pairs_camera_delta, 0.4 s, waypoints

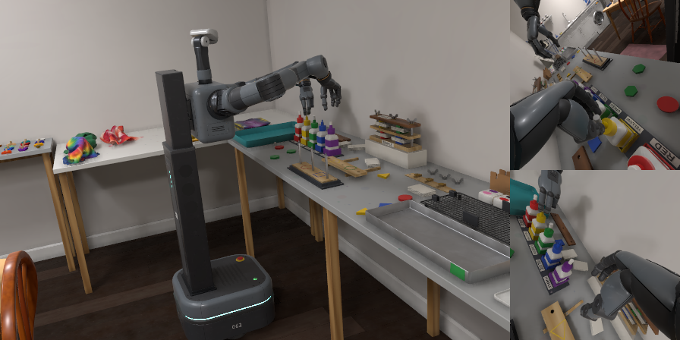R 338 -291 2195, 11 95 29, 65 -29 71, 60, tips 16 8 124, 27 84 125, 6 85 125, -13 40 67. L 269 -306 2579, 11 95 29, -8 -29 96, 15, tips 17 -29 123, 25 -60 124, 6 -61 124, -13 -42 58. Base. Camera 669, -10 -95 -29

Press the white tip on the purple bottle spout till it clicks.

R: position x=+0 y=+0 z=+0 grip=+1 thumb thumb_x=+0 thumb_y=+0 thumb_z=+0 index index_x=+0 index_y=+1 index_z=+0 middle middle_x=+0 middle_y=+0 middle_z=+0 ring ring_x=+0 ring_y=-1 ring_z=+0 | L: position x=-2 y=-20 z=-7 grip=-14 thumb thumb_x=+0 thumb_y=-8 thumb_z=+0 index index_x=+0 index_y=+7 index_z=+0 middle middle_x=+0 middle_y=+8 middle_z=+1 ring ring_x=+0 ring_y=+2 ring_z=+8
